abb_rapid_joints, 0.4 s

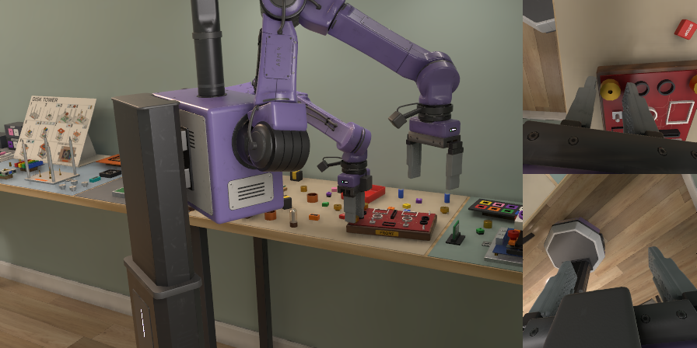R joints 170 -19 -33 126 44 -68 -27, 363 -370 244, 0 0 -100, 0 -100 0, 94. L joints 96 11 72 96 -61 -86 41, 427 -38 50, 0 0 -100, 93 38 0, 35. Torso joints 722. Base. Camera -508 -1185 600, 48 83 -28, 86 -51 -5
T_ROB_R: MoveAbsJ [169.7,-19.2,-32.7,126.2,44.5,-68.1,-26.9], vmax, fine, tool0;
T_ROB_R: g_MoveTo 94.0;
T_ROB_L: MoveAbsJ [95.7,11.4,71.8,96.1,-61.2,-86.3,40.5], vmax, fine, tool0;
T_ROB_L: g_MoveTo 35.1;
Set_torso [721.8];
Set_base [0.0,0.0,0.0];

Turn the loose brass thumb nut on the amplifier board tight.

T_ROB_R: MoveAbsJ [169.6,-19.1,-32.7,126.2,44.5,-68.0,-27.0], vmax, fine, tool0;
T_ROB_L: MoveAbsJ [103.7,8.2,63.9,96.0,-56.1,-77.2,96.2], vmax, fine, tool0;
Set_base [0.1,0.0,0.0];
